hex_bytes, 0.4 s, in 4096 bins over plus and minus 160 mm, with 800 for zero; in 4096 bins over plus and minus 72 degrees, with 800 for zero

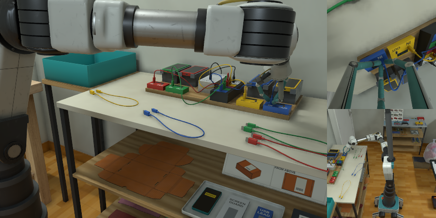R 393 347 975, 20 84 51, -10 -50 86, 6, tips 0 -7 197, 12 9 200, -7 2 199. Base. Camera 403, 0 36 93, 100 0 0

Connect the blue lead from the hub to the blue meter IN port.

7999045DF800800800D3380073E81F86A82E7FD75687080B800800800
